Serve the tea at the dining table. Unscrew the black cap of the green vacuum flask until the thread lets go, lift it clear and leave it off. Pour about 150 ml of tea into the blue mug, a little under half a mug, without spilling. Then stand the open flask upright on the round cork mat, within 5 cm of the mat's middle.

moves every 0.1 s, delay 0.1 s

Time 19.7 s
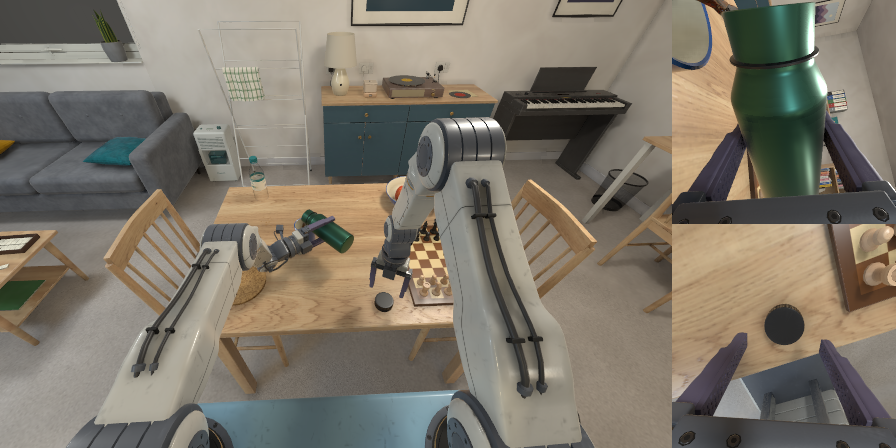C542 R536671365500600500592500461080e539542332 L496656420581501559505400496070e447595339

L499496500498500497500
L500496500498500498500
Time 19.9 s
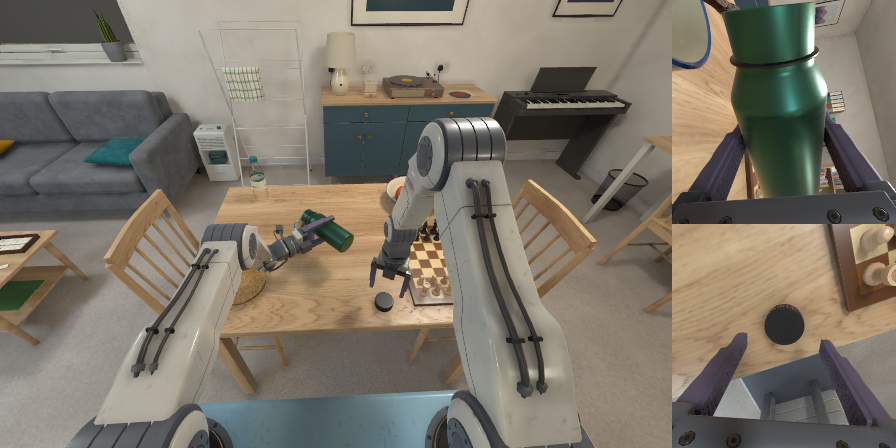C542 R536671365500600500592500461080e539542332 L496655420581501559503400497070e447595339

hold
L500497500499500499500
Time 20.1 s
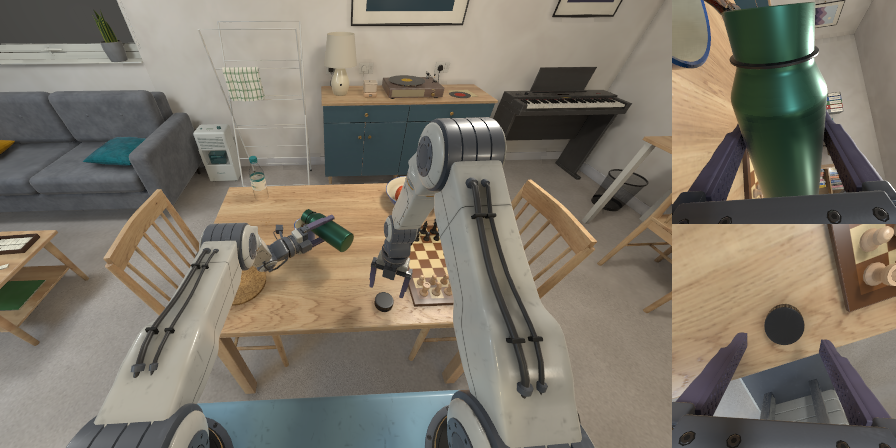C542 R536671365500600500592500461080e539542332 L496655420581501559502400498070e447595339

hold
hold
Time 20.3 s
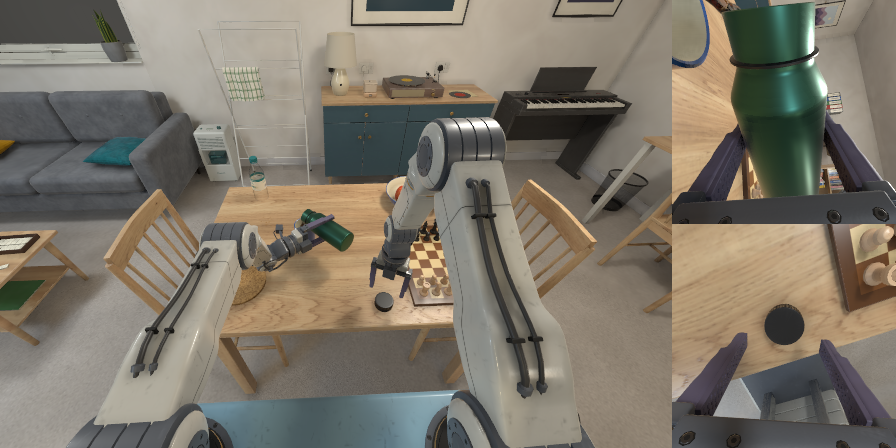C542 R536671365500600500592500461080e539542332 L496655420581501559502400498070e447595339

hold
hold
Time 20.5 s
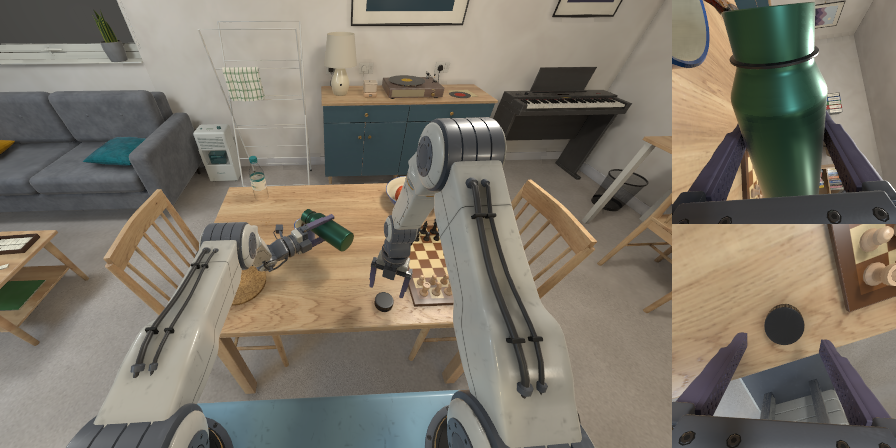C542 R536671365500600500592500461080e539542332 L496655420581500559502400498070e447595339

hold
L500499500
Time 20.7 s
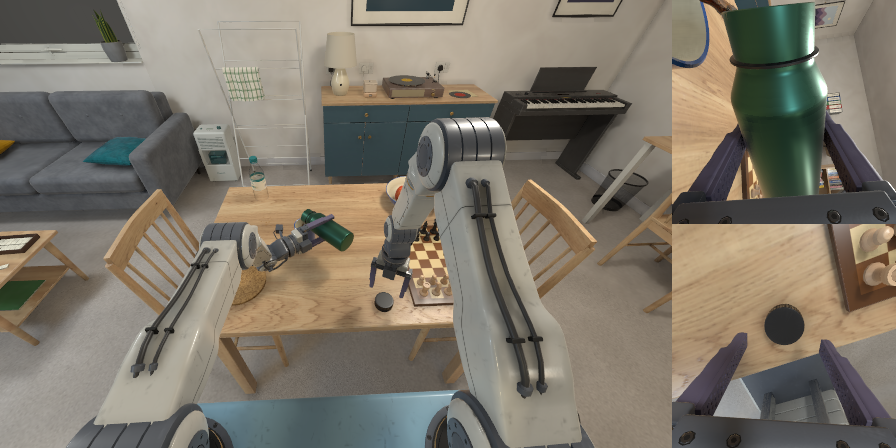C542 R536671365500600500592500461080e539542332 L496655420581500559502400498069e447595339

hold
hold
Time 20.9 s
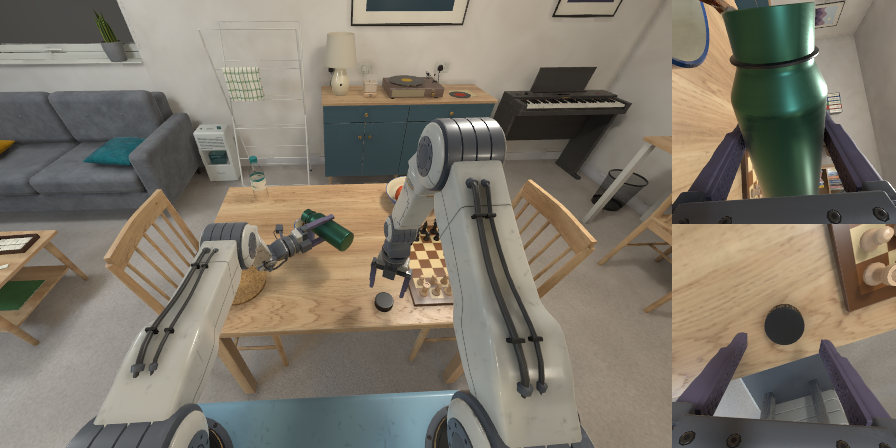C542 R536671365500600500592500461080e539542332 L496655420581500559502400498069e447595339

L500500500
L500502500502500503500
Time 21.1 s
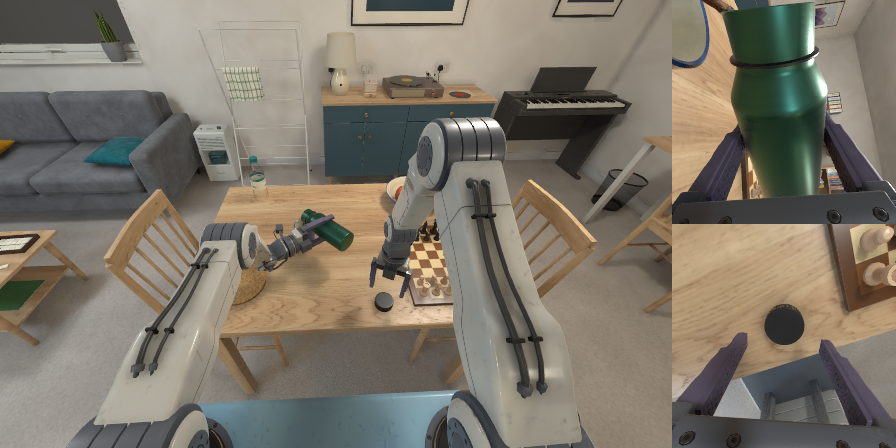C542 R536671365500600500592500461080e539542332 L496655420581500559502400498069e447595339

L501506499505500506500
L501511499509500510500
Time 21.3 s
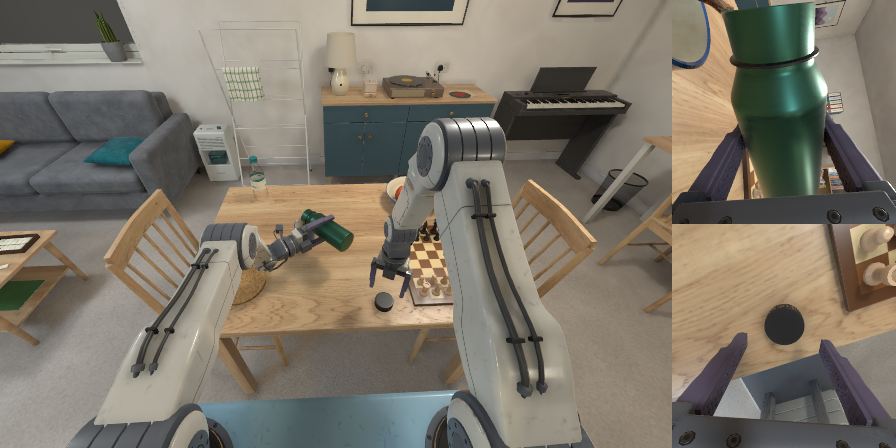C542 R536671365500600500592500461080e539542332 L496656420581502559505400496069e447595339

L502516498512500513500
L501516499515500516500
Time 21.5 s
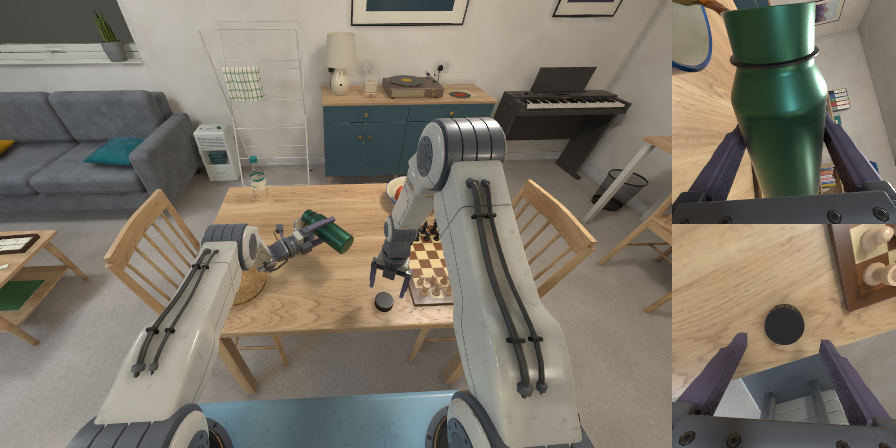C542 R536671365500600500592500461080e539542332 L496659420581504559514402487069e447596339

L500514499516500518500
L500511499516500518500
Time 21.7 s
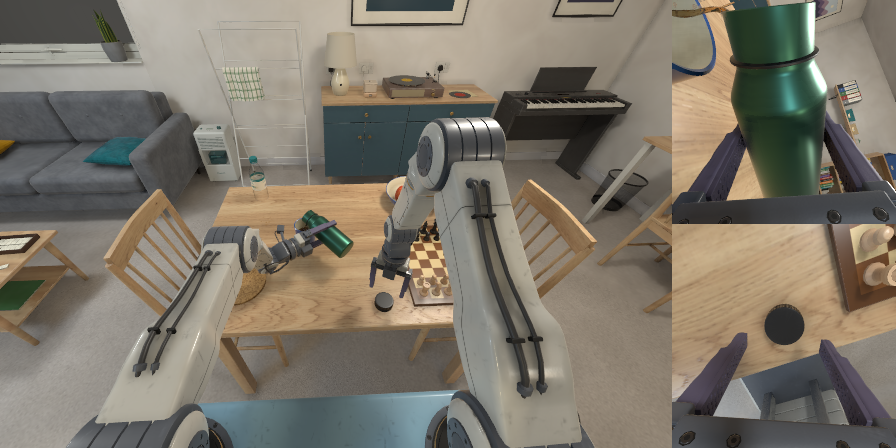C542 R536671365500600500592500461080e539542332 L496661419580506559522404480069e447597339

L500509499515500517500
L501508499513500514500
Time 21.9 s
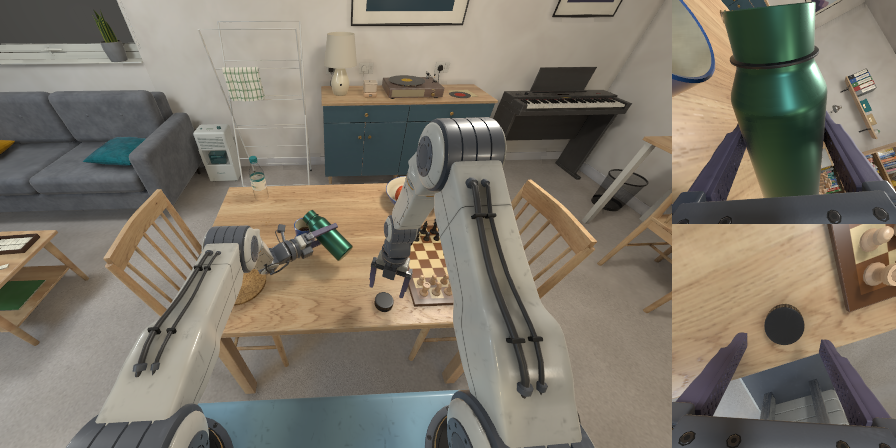C542 R536671365500600500592500461080e539542332 L497663419579509560532410472069e448597339

L500505500510500511500
L500503500507500507500
